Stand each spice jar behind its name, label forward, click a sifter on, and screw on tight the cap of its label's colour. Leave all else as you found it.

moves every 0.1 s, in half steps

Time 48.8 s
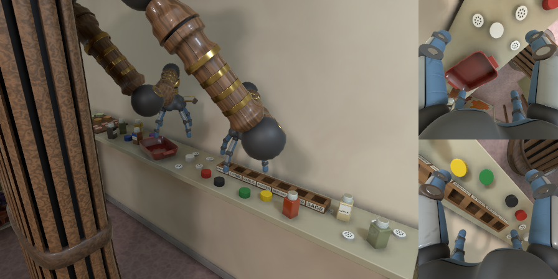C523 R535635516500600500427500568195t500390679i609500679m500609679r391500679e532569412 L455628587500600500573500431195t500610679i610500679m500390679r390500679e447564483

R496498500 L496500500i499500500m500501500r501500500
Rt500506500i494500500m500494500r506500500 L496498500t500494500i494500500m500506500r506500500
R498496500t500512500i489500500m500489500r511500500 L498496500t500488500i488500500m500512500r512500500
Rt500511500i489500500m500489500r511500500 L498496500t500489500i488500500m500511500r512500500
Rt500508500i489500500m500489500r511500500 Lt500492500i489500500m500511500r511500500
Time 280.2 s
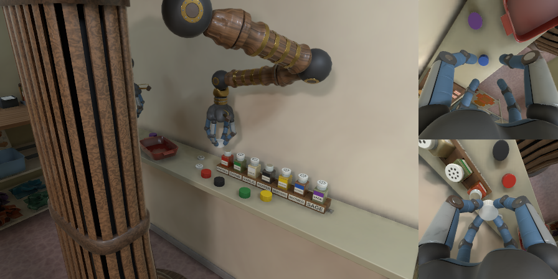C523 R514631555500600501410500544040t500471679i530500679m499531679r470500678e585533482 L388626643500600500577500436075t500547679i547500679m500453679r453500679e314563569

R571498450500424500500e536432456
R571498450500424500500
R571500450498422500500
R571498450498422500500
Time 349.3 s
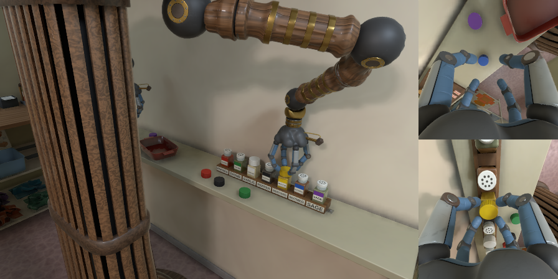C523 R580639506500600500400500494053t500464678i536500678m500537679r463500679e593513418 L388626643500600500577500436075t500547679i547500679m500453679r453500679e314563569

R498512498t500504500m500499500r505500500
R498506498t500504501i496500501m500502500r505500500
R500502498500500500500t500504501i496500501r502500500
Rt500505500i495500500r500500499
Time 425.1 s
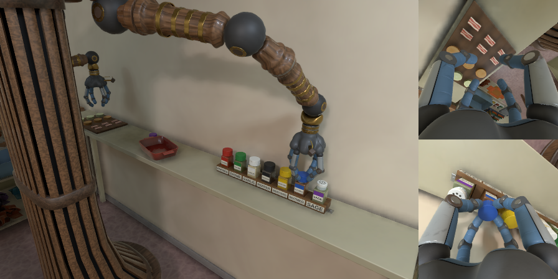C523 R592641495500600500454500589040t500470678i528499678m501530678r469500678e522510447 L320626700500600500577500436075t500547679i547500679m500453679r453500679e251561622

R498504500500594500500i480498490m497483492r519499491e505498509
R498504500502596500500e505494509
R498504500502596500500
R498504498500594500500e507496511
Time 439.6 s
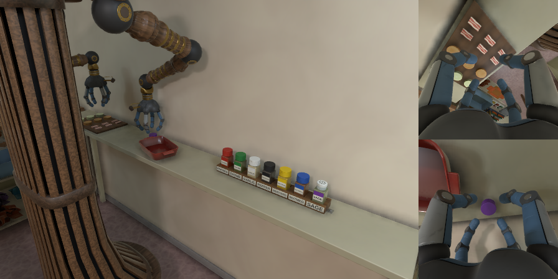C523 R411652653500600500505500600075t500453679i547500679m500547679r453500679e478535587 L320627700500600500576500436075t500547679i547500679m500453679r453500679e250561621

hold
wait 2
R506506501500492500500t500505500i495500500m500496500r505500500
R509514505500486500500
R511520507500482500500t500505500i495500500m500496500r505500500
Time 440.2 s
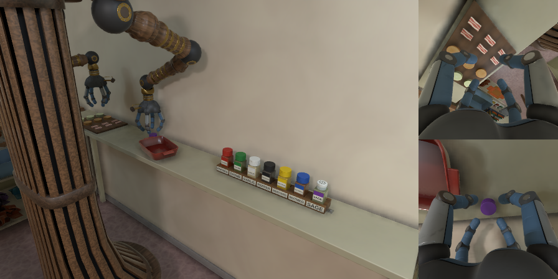C523 R412654654500600500499500600068t500457679i544500679m500545679r456500679e477536587 L320626700500600500577500436075t500547679i547500679m500453679r453500679e250561621

R513526510500480500500t500505500i495500500m500496500r505500500
R509530507500486500500t500505500i495500500m500496500r505500500
R506530503502494500500t500505500i495500500m500496500r505500500
R502522498t500505500i495500500m500496500r505500500e488512502
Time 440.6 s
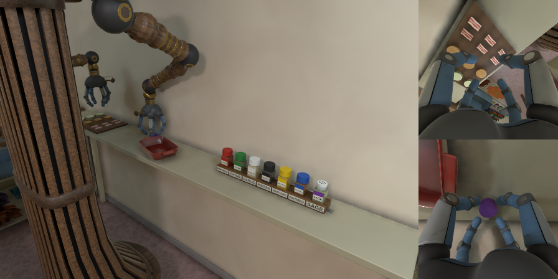C523 R413661656500600500489500599058t500463679i538500679m500540679r462500679e474540587 L320627700500600500576500436075t500547679i547500679m500453679r453500679e250561621

R500514496t500505500i495500500m500496500r505500500e490506503
R500504498t500505500i495500500m500496500r505500500e492504503
Rt500505500i494500500m500496500r505500500
Rt500505500i494500500m500496500r505500500
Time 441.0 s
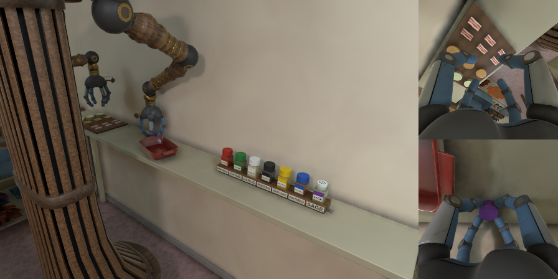C523 R414663656500600500489500599047t500469679i532500679m500535679r468500679e474540587 L320627700500600500577500436075t500547679i547500679m500453679r453500679e250561621

Rt500505500i494500500m500496501r505500500
Rt500501499i497500499m500499500r502500499
Rt500506497i490500495m500492496r510499495
Rt500511494i483500491m500484492r517499491
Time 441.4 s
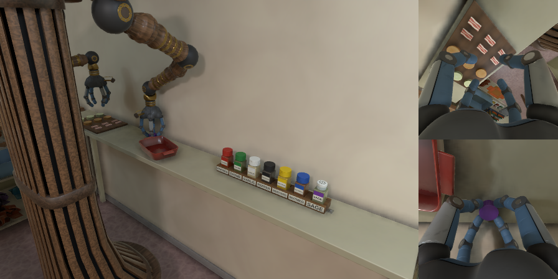C523 R414663656500600500489500599043t500471679i530500680m500534679r469500679e474540587 L320627700500600500576500436075t500547679i547500679m500453679r453500679e250561621

Rt500514493i478500489m500480490r522500489
Rt500514493r521500490
hold
hold
R500494496
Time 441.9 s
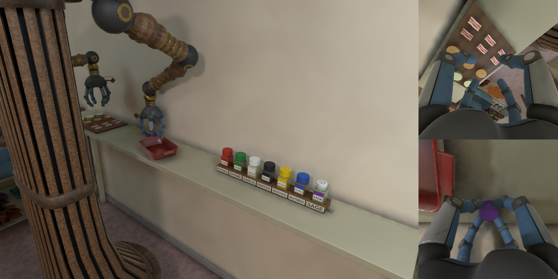C523 R413663656500600500489500599041t500472678i529500679m500533678r470500678e474540587 L320627700500600500577500436075t500547679i547500679m500453679r453500679e250561621

R502484496
R507464489500496500500
R517446478500490500500
R535432458500480500500e559452483
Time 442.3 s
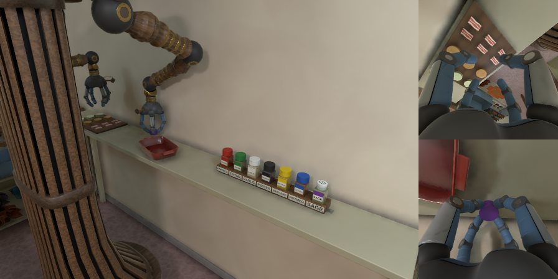C523 R416654653500600501483499599041t500472678i529500679m500533678r470500678e479536586 L320627700500600500576500436075t500547679i547500679m500453679r453500679e250561621

R550424440500470500500e576438471
R564424425498464500500e586434458
R571426416498460502500e587432448
R573430414498458502500e582434442
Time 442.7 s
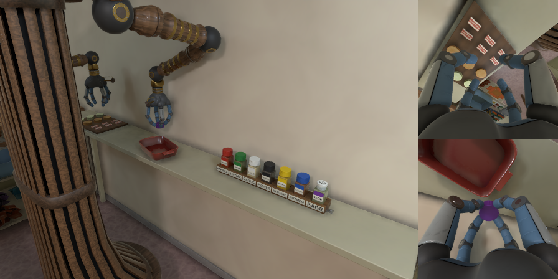C523 R430637637499600502456498590041t500472678i529500679m500533678r470500678e499521576 L320626700500600500576500436075t500547679i547500679m500453679r453500679e250561621

R575438415496458500500e574438437
R575458417496458500500e564450435
R575478417498458500500e556456434
R575492417498460500500e551460434
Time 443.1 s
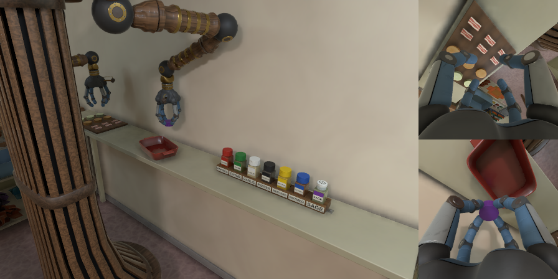C523 R447629618499600501430499571041t500472678i529500679m500533678r470500678e515508560 L320626700500600500577500436075t500547679i547500679m500453679r453500679e250561621

R577498417498460500500e547460431
R577498419498458500500
R576498421498458500500
R574500421498460500500e535460430
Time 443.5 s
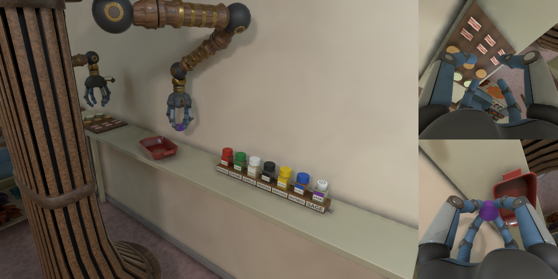C523 R464629601499600500411499545041t500472678i529500679m500533678r470500678e525500543 L320627700500600500576500436075t500547679i547500679m500453679r453500679e250560621

R576500421500460500500e526456433
R578498423500458500500e525458427
R578498421498458498500e527482409
R578500423498460498500e528504391
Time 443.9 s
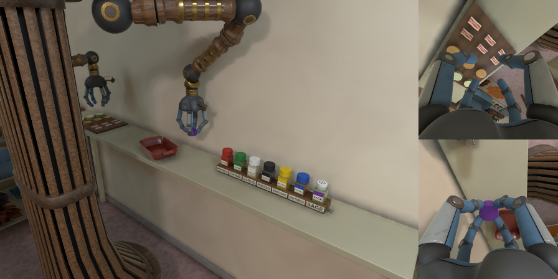C523 R481629584500600500401500514041t500472678i529500679m500533678r470500678e531492524 L320627700500600500576500436075t500547679i547500679m500453679r453500679e250560621

R578500423500460500500e520506388
R580500423500458500500e514504385
R580498425500458500500e509504382
R580500427500458500500e501498395 Le503498504
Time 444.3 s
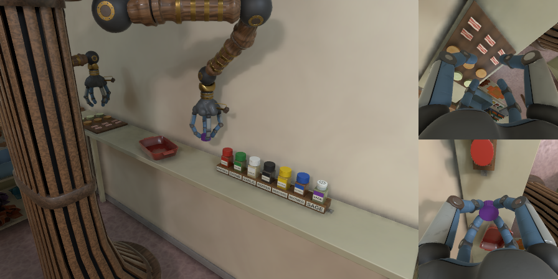C523 R499629567499600500402499482041t500472678i529500679m500533678r470500678e535493497 L320626700500600500576500436075t500547679i547500679m500453679r453500679e251560621

R580502425500458498500e494498404
R580500427500458498500e490500404
R581496429498460500500e486504402
R582500427498460500500e484500417
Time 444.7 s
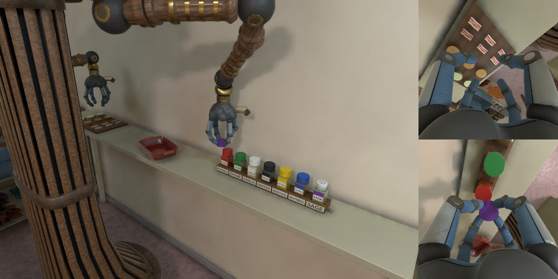C523 R517629551499600499412499452041t500472678i529500679m500533678r470500678e532492474 L320627700500600500577500436075t500547679i547500679m500453679r453500679e250561622

R582500427500458498500e480502419
R583498432500458498500e480498431
R577500433500460500500e477512429
R567498444500466498500e481508445
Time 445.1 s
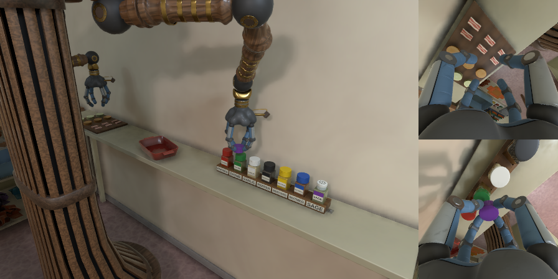C523 R535629536500600499431499427041t500472678i529500679m500533678r470500678e527493457 L320626700500600500577500436075t500547679i547500679m500453679r453500679e251561622

R552500454500474498500e488496468
R534498472500482498500
R514500486
R502498496498498500500
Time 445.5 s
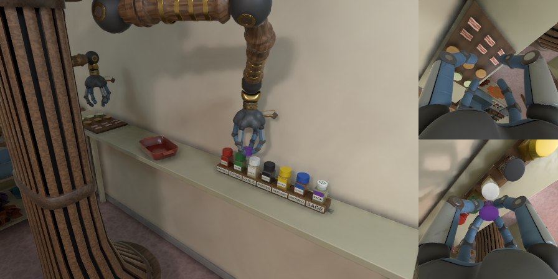C523 R542629531500600500440500420041t500472678i529500679m500533678r470500678e525492452 L320626700500600500576500436075t500547679i547500679m500453679r453500679e251560622

hold
hold
hold
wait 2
R498500500502498500500
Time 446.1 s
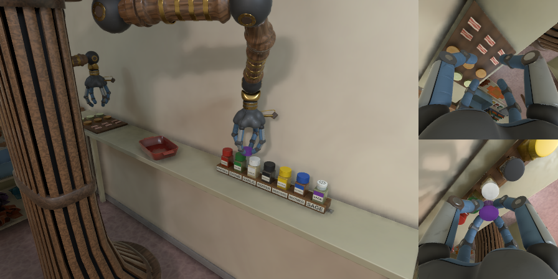C523 R541629531500600499440499420041t500472678i529500679m500533678r470500678e525492453 L320626700500600500576500436075t500547679i547500679m500453679r453500679e251560622

hold
R498500500500500500500
hold
Ri479500489m501482492r520498490
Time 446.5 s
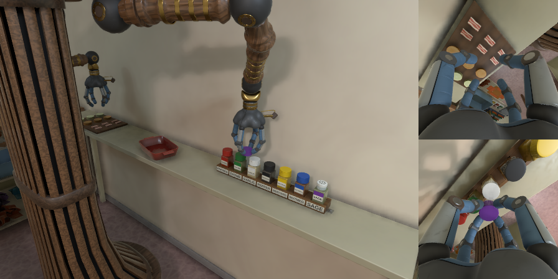C523 R541629531500600499440499420041t500472678i529500679m500533678r470500678e525492453 L320626700500600500577500436075t500547679i547500679m500453679r453500679e251560622

R498498498
B500495500
B500486500
B500476500
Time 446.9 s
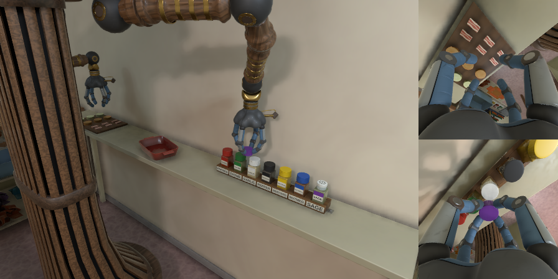C523 R543629530500600499440499420041t500472678i529500679m500532678r470500678e527492451 L321627699500600500576500436075t500547679i547500679m500453679r453500679e253560620

B500466500
B500458500
B500451500
B500446500
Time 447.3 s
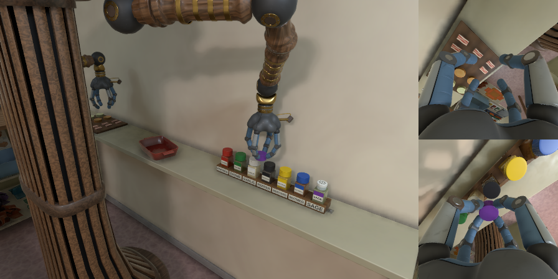C523 R557629518500600499440499420041t500472678i529500679m500532678r470500678e541492439 L336626687500600500576500436075t500547679i547500679m500453679r453500679e266560608

B501443500
B501441499
B500440499
B500441500
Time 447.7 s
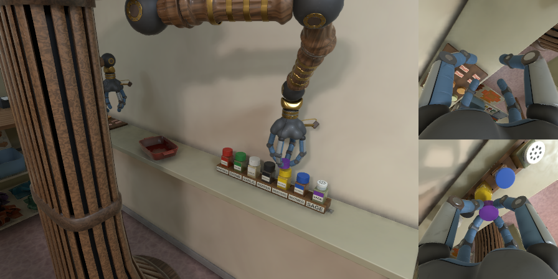C523 R578629501500600499440499420041t500472678i529500679m500532678r470500678e561492422 L356626670500600500576500435075t500547679i547500679m500453679r453500679e287560592

B500443500
B500447500
B500453500
B501461500
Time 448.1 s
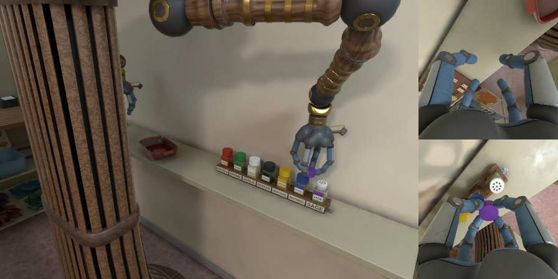C523 R596630485500600500440500420041t500472678i529500679m500532678r470500678e580492407 L375626654500600501576500436075t500547679i547500679m500453679r453500679e305560576

B500469499
B500478499
B500488500
hold
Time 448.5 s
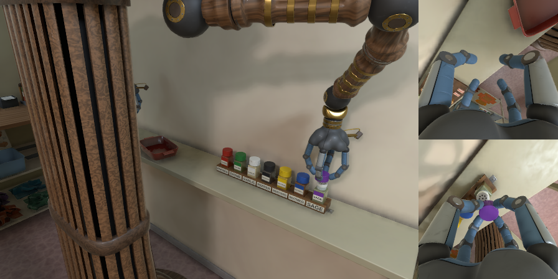C523 R604630478500600500440500420041t500472678i529500679m500532678r470500678e588492400 L383626648500600500576501435075t500547679i547500679m500453679r453500679e313560570

hold
hold
hold
hold
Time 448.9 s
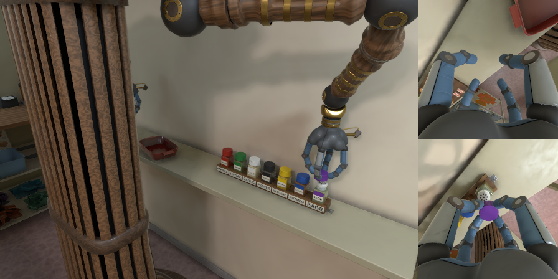C523 R603629479500600499440499420041t500472678i529500679m500532678r470500678e587492400 L382627649500600500576500435075t500547679i547500679m500453679r453500679e313560570

R507504505
R512506516
R514508520
R512508518
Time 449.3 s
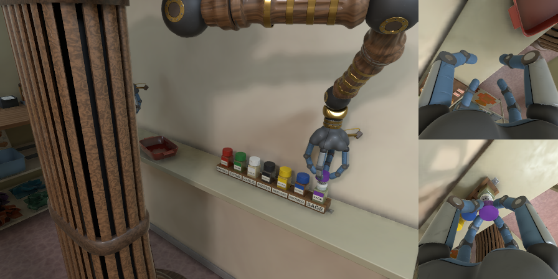C523 R606631482500600499440499420041t500472678i529500679m500532678r470500678e589494403 L383626648500600500576500435075t500547679i547500679m500453679r453500679e313560570

R507504511502500498500
hold
R498498498r520500490
hold
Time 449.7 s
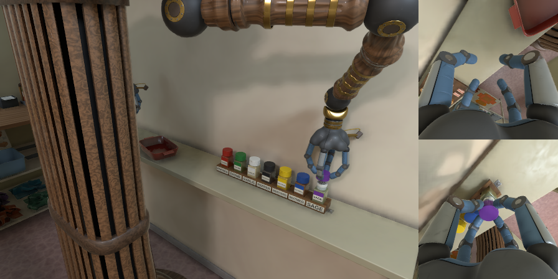C523 R607631483500600500440500420041t500472678i529500679m500532678r470500678e589495404 L383626648500600500576500435075t500547679i547500679m500453679r453500679e313560570

hold
hold
hold
hold
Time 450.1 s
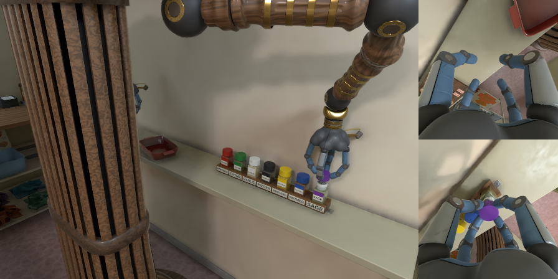C523 R607631483500600500440500420041t500472678i529500679m500533678r470500678e589495404 L383626648500600500576500435075t500547679i547500679m500453679r453500679e313560570

hold
hold
R500504498
R500512498
R500520498
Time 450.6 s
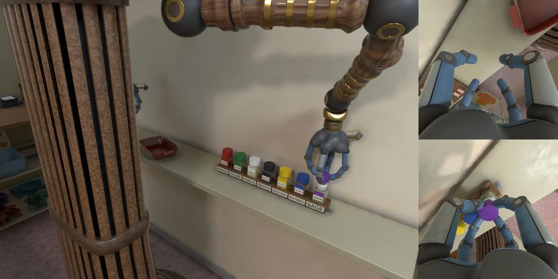C523 R607633483500600500440500420041t500472678i529500679m500533678r470500678e589496404 L383626648500600500576500435075t500547679i547500679m500453679r453500679e313560570

R500524498
R498526498
R498526498
R498520498
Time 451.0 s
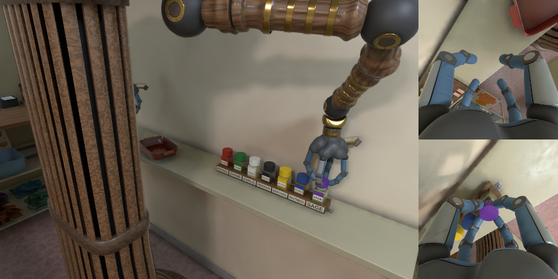C523 R607639483500600500440500420041t500472678i529500679m500533678r470500678e589501405 L383626648500600500576500435075t500547679i547500679m500453679r453500679e313560570

R500512498500504500500
R498506498500524500500e501506504
R498502498500550500500e495520491
R499502496500574500500e482554468
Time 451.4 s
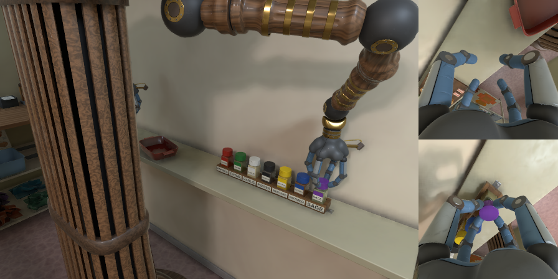C523 R607640483500600500421500439041t500472678i529499679m500533678r470501678e589504404 L383626648500600500576500435075t500547679i547500679m500453679r453500679e313560570

R500504496500590500500t500513494m500481491r520498490
R499504494500596500500
R499504496500598500500
R499502496500598500500
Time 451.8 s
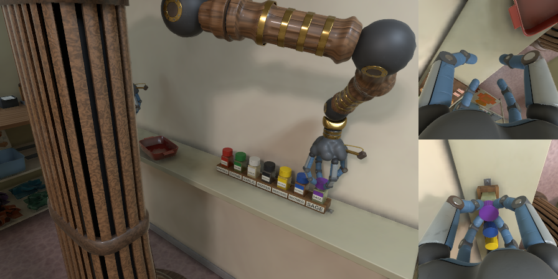C523 R608640483500600500400500508041t500472678i529499678m500532678r470500678e585514398 L383626648500600500576500435075t500547679i547500679m500453679r453500679e313560570

R497502496500598500500
R497504496500598500500e484540486
R497504496500596500500
R497502496500596500500
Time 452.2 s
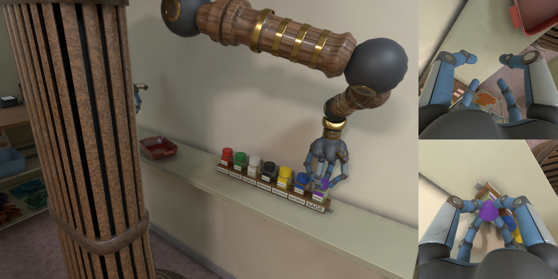C523 R607640482500600500432500573041t500472678i529499678m500532678r470500678e581523393 L383626648500600500576500435075t500547679i547500679m500453679r453500679e313560570

R497502496500598500500e483538490
R496504498500598500500
R496504498500598500500
R496504498500598500500
